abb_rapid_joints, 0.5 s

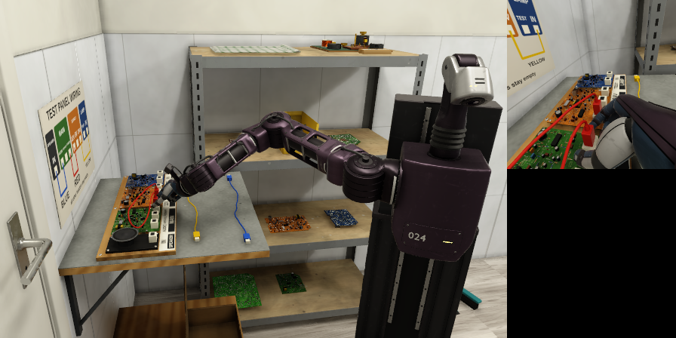R joints 72 128 -98 99 36 -68 166, 80 -741 915, 35 -65 -67, -90 -44 -3, 18, tips 13 18 104, 13 62 105, 6 37 60, -8 34 52, -18 33 47. Torso joints 570. Base. Camera 949 -128 1434, -87 -31 -37, -34 94 2
MoveAbsJ [72.4,127.7,-97.5,99.0,36.3,-67.6,165.9], vmax, fine, tool0;
g_MoveTo 18.3;
Set_thumb [13.2,18.3,104.1];
Set_index [12.6,61.5,105.0];
Set_middle [5.7,36.9,60.4];
Set_ring [-8.1,34.1,51.5];
Set_little [-18.2,33.5,47.0];
Set_torso [569.9];
Set_base [0.0,0.0,0.0];

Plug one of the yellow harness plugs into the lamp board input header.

MoveAbsJ [70.1,136.6,-91.6,110.2,38.8,-71.7,164.1], vmax, fine, tool0;
g_MoveTo 20.9;
Set_thumb [13.0,16.6,104.1];
Set_index [12.8,63.1,105.0];
Set_middle [4.7,36.4,62.1];
Set_ring [-8.1,34.1,54.7];
Set_little [-18.4,33.4,48.9];
Set_base [0.2,0.0,0.0];
